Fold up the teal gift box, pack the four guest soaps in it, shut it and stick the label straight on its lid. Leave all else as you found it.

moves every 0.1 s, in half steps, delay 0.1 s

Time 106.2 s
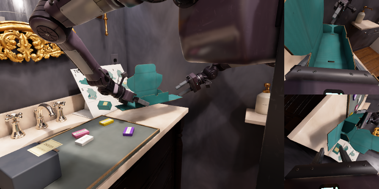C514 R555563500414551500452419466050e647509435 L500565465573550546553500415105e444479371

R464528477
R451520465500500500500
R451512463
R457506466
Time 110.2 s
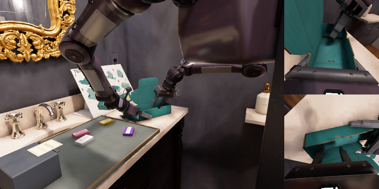C514 R520577482457585529418476449050e625518439 L504585472574550545552500415106e456494381

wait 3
L502498498
hold
hold
R507470493498500500491
R513436489498500502500
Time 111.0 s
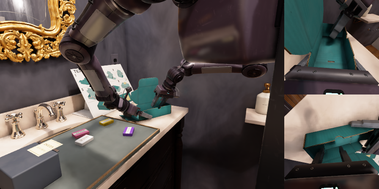C514 R520577482457585528418475449049e625518438 L504585472574550545552500414106e456494381

R531416495493500511500e529482509 L500500498
R548416502486500521500e556474503
R568438524479500532500
R576466545475500538500 L502498498
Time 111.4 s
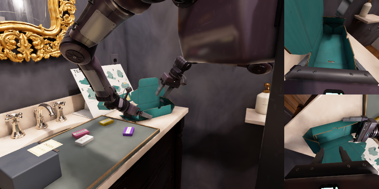C514 R527559482447582522421462451050e632514439 L504585472574550545552500414106e456494381

R573498559474500542500
R559526563476500542500
R536556564481500536500
R513570553485502531500
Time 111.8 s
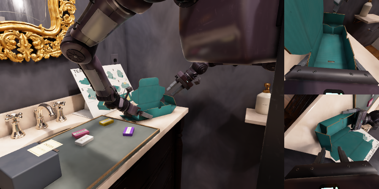C514 R542562496425565508437432461041e645511435 L505585472574551545552500415106e456494381

R489562529492504519500
R473542508501506508500
R469522491504506502500
R469512483504506500500
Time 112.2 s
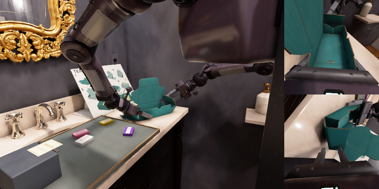C514 R539574502417555507446423466041e637515435 L505585472574550545552500415106e456494381

R464502481506506503500
R462496478506508503500
R464494481506508499500
R469496483511506493500
